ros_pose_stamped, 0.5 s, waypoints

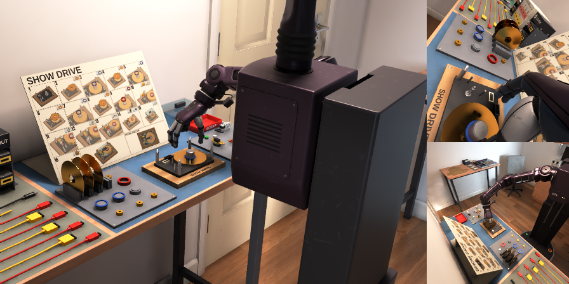R 518 -325 81, -3 2 -100, 50 87 0, 66, tips 12 1 105, 19 79 106, 5 81 105, -8 34 56, -18 33 50. Base. Camera -380 842 754, 52 -75 -41, -81 -59 6
pose: {position: {x: 0.5176, y: -0.3245, z: 0.0809}, orientation: {x: -0.258, y: -0.966, z: -0.006, w: 0.017}}
gripper: {position: 0.0665}
thumb: {thumb_x: 0.0125, thumb_y: 0.0007, thumb_z: 0.1049}
index: {index_x: 0.0194, index_y: 0.0787, index_z: 0.1060}
middle: {middle_x: 0.0049, middle_y: 0.0810, middle_z: 0.1053}
ring: {ring_x: -0.0082, ring_y: 0.0339, ring_z: 0.0557}
little: {little_x: -0.0175, little_y: 0.0326, little_z: 0.0503}
base: {forward: 0.0000, left: 0.0000, turn_left: 0.000}

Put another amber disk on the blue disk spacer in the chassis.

pose: {position: {x: 0.5466, y: -0.2127, z: 0.1120}, orientation: {x: -0.174, y: -0.983, z: -0.002, w: -0.061}}
gripper: {position: 0.0263}
thumb: {thumb_x: 0.0125, thumb_y: 0.0220, thumb_z: 0.1045}
index: {index_x: 0.0202, index_y: 0.0582, index_z: 0.1053}
middle: {middle_x: 0.0049, middle_y: 0.0583, middle_z: 0.1054}
little: {little_x: -0.0173, little_y: 0.0327, little_z: 0.0504}
base: {forward: -0.0002, left: -0.0001, turn_left: 0.000}
